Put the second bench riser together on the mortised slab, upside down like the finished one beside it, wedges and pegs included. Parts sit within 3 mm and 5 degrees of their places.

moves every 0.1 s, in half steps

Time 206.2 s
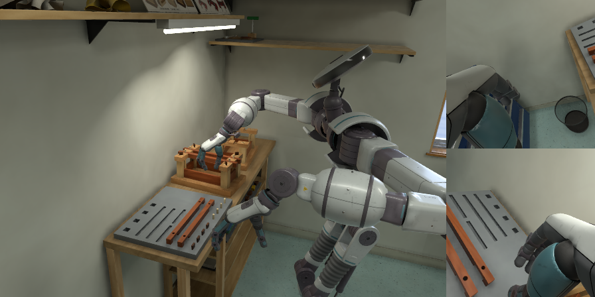C522 R489677628500600498401500488031t521532653i530584655m506584655e556618741 L518665464500600500600500502119t522514652i530370654m506370654e649611420

R478532404503524501500e391528406
R481544414503522501500e406534410
R482552420500522500500e417538411
R481556425501520502500e429540412
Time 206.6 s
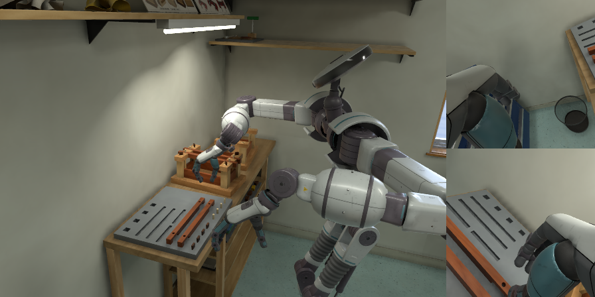C522 R485685610500600499400500504031t521532653i530584655m506584655e536625722 L518665464500600500600500502119t522514652i530370654m506370654e649611420

R482556426501520502500e438540412
R482556426502520499500e443542410
R482558426502520499500e450544409
R482558426501520502500e456544408
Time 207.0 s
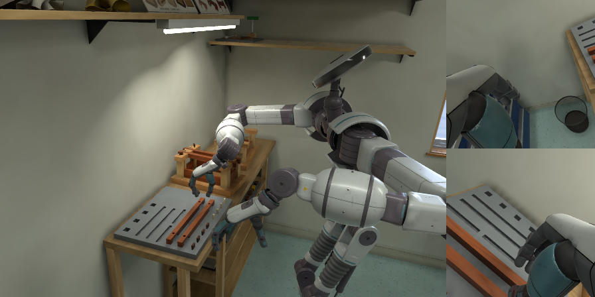C522 R481697594500600500402500519031t521532653i530584655m506584655e524633704 L518665464500600500600500502119t522514652i530370654m506370654e649611420

R483558428501520502500e462544407
R483556428501520502500e467544407
R483552433501518502500e474542413
R490532456e484526443
